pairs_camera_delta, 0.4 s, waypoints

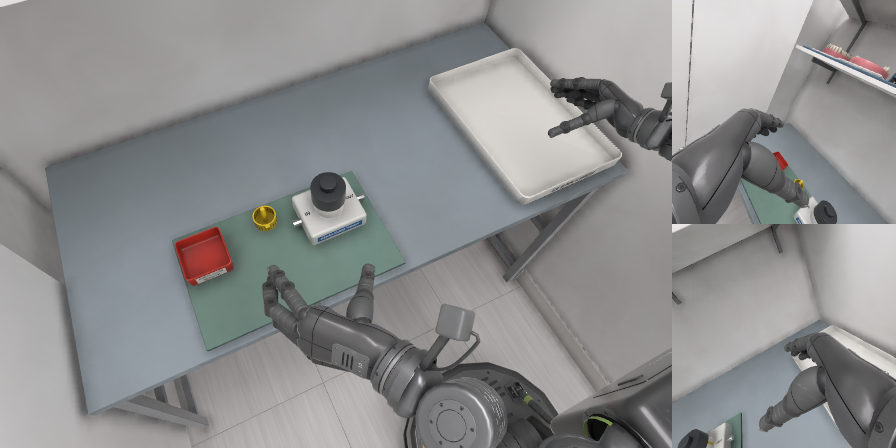R 416 -220 820, -83 3 56, 26 -87 42, 96, tips 15 -12 123, 21 106 124, 4 106 125, -13 107 122, -28 104 102. L -17 62 531, -16 -56 82, 99 -4 17, 96, tips 15 12 123, 21 -106 124, 4 -106 125, -13 -107 122, -28 -104 102. Base. Camera 1825, 0 -48 -88

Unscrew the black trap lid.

R: position x=+5 y=+0 z=-1 rotation rx=+0.1 ry=-0.2 rz=+0.1 | L: position x=+5 y=+0 z=-3 rotation rx=+0.1 ry=-0.2 rz=+0.1 | base forward=+11 left=+11 turn_left=+0.6
